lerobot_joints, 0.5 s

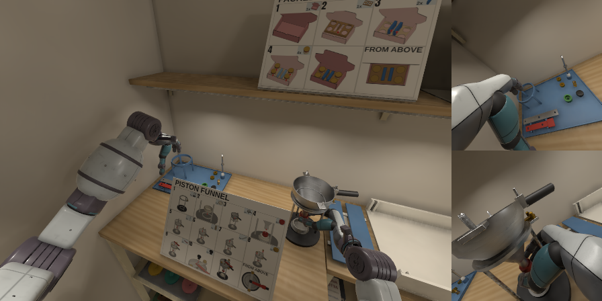R joints 5 12 10 118 31 -48 56, 643 -265 97, 56 68 -47, 77 -64 0, 39, tips 22 28 153, 29 88 155, 6 88 154. L joints 52 36 -21 97 33 -89 18, 780 331 227, 0 7 -100, -100 3 1, 119, tips 22 30 142, 30 -146 143, 5 -146 144. Torso joints 553. Base. Camera 139 9 696, 85 9 -52, 10 -99 0
{"right_j1.pos": 4.8, "right_j2.pos": 12.0, "right_j3.pos": 10.1, "right_j4.pos": 118.0, "right_j5.pos": 30.9, "right_j6.pos": -47.7, "right_j7.pos": 55.7, "right_grip.pos": 33, "right_thumb_x.pos": 21.8, "right_thumb_y.pos": 28.5, "right_thumb_z.pos": 153.2, "right_index_x.pos": 29.5, "right_index_y.pos": 87.6, "right_index_z.pos": 154.9, "right_middle_x.pos": 6.1, "right_middle_y.pos": 87.9, "right_middle_z.pos": 154.3, "left_j1.pos": 52.4, "left_j2.pos": 36.0, "left_j3.pos": -21.3, "left_j4.pos": 97.2, "left_j5.pos": 33.5, "left_j6.pos": -89.2, "left_j7.pos": 17.8, "left_grip.pos": 100, "left_thumb_x.pos": 21.6, "left_thumb_y.pos": 30.4, "left_thumb_z.pos": 141.8, "left_index_x.pos": 29.8, "left_index_y.pos": -146.1, "left_index_z.pos": 143.0, "left_middle_x.pos": 5.3, "left_middle_y.pos": -146.1, "left_middle_z.pos": 144.4, "t1.pos": 552.8, "forward.pos": 0.0, "left.pos": 0.0, "turn_left.pos": 0.0}

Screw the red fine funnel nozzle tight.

{"right_j1.pos": 4.8, "right_j2.pos": 12.0, "right_j3.pos": 10.0, "right_j4.pos": 118.0, "right_j5.pos": 30.9, "right_j6.pos": -47.7, "right_j7.pos": 55.7, "right_grip.pos": 25, "right_thumb_x.pos": 20.9, "right_thumb_y.pos": 30.8, "right_thumb_z.pos": 153.3, "right_index_x.pos": 29.5, "right_index_y.pos": 83.1, "right_index_z.pos": 154.2, "right_middle_x.pos": 6.1, "right_middle_y.pos": 78.3, "right_middle_z.pos": 154.3, "left_j1.pos": 52.4, "left_j2.pos": 36.0, "left_j3.pos": -21.2, "left_j4.pos": 97.2, "left_j5.pos": 33.5, "left_j6.pos": -89.2, "left_j7.pos": 17.8, "left_grip.pos": 100, "left_thumb_x.pos": 21.0, "left_thumb_y.pos": 30.1, "left_thumb_z.pos": 141.5, "left_index_x.pos": 29.8, "left_index_y.pos": -145.9, "left_index_z.pos": 143.1, "left_middle_x.pos": 5.3, "left_middle_y.pos": -146.0, "left_middle_z.pos": 144.4, "t1.pos": 552.8, "forward.pos": 0.0, "left.pos": 0.1, "turn_left.pos": 0.0}
